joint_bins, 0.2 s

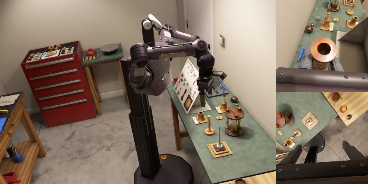R joints 154 30 -139 98 -77 49 140, 475 -226 452, 0 0 -100, 0 -100 0, 110. L joints 74 123 -105 93 -44 52 -157, 250 549 193, 50 -54 -68, -73 -68 0, 39. Torso joints 827. Base. Camera 831 -1342 1222, -49 71 -51, 86 48 -16

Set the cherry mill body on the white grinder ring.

128 128 128 128 128 128 128 255 122 131 151 155 118 120 136 69 128 128 128 128
